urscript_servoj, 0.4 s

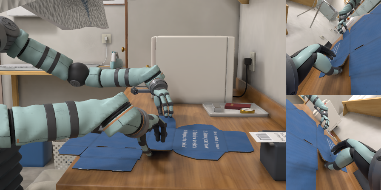R joints 50 46 -36 75 122 -50 -44, 616 -152 29, 23 41 -88, 43 77 47, 40, tips 13 13 104, 18 66 105, 3 66 105. L joints 55 34 -23 56 124 -74 -50, 639 155 28, 16 -44 -89, -32 83 -47, 39, tips 13 -14 104, 18 -66 105, 4 -66 105. Torso joints 232. Base. Camera 645 -1000 298, -7 98 -17, 100 7 0
servoj([0.8683, 0.7974, -0.6253, 1.3077, 2.1257, -0.8752, -0.7706]) # right
rq_move(130) # right
set_thumb([0.013, 0.013, 0.104]) # right
set_index([0.018, 0.066, 0.105]) # right
set_middle([0.003, 0.066, 0.105]) # right
servoj([0.9545, 0.6016, -0.3975, 0.9765, 2.1721, -1.2874, -0.8703]) # left
rq_move(130) # left
set_thumb([0.013, -0.014, 0.104]) # left
set_index([0.018, -0.066, 0.105]) # left
set_middle([0.004, -0.066, 0.105]) # left
set_torso([0.232])
set_base([0.000, 0.000, 0.0000])

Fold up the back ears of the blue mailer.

servoj([0.9479, 0.8047, -0.7029, 1.3766, 2.0139, -0.7917, -0.6048]) # right
set_thumb([0.013, 0.014, 0.104]) # right
set_index([0.018, 0.065, 0.105]) # right
servoj([0.9655, 0.6068, -0.4360, 1.1131, 2.0834, -1.1951, -0.7412]) # left
rq_move(128) # left
set_thumb([0.013, -0.013, 0.104]) # left
set_index([0.018, -0.065, 0.105]) # left
set_base([0.000, 0.000, 0.0003])
